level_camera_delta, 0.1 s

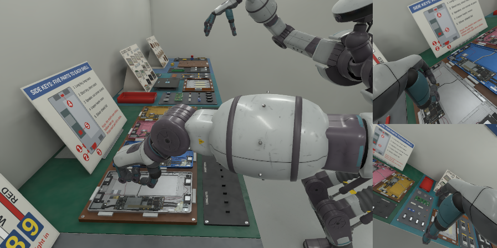R 181 85 1377, 0 100 0, -100 0 10, 119, tips 21 -14 152, 30 130 154, 6 130 155. L -128 411 529, -1 98 21, 97 6 -25, 0, tips 24 -45 133, 28 -68 136, 9 -55 82. Base. Camera 444, 0 41 91, 100 1 0

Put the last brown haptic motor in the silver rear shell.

R500499500500500500500 L445503506499483501500t501496498i501504498m500500500 B500500500
